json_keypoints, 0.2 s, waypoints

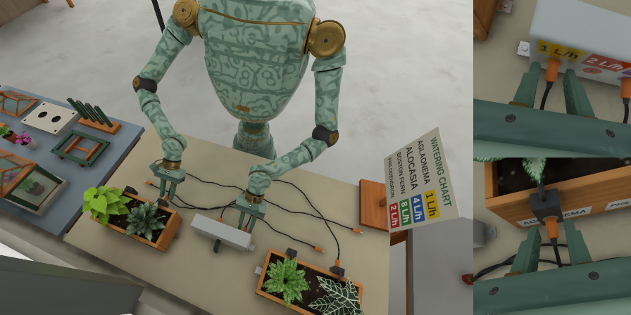R 559 -166 88, 71 2 -71, 3 -100 0, 31. L 555 167 54, 69 1 -73, 3 -100 2, 31. Base. Camera 766 260 902, -49 -24 -84, -38 92 -4
{"right": {"points": [474.4, -168.3, 172.4, 558.6, -140.4, 87.7, 560.1, -191.0, 87.7]}, "left": {"points": [472.3, 166.5, 141.4, 555.6, 142.0, 54.8, 553.9, 192.6, 53.7]}, "base": [0.0, 0.0, 0.000]}

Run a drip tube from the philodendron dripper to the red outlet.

{"right": {"points": [464.9, -166.1, 181.9, 549.9, -141.1, 97.1, 549.8, -191.7, 97.1]}, "left": {"points": [464.1, 165.1, 148.2, 548.7, 142.8, 62.2, 545.7, 193.3, 61.0]}}
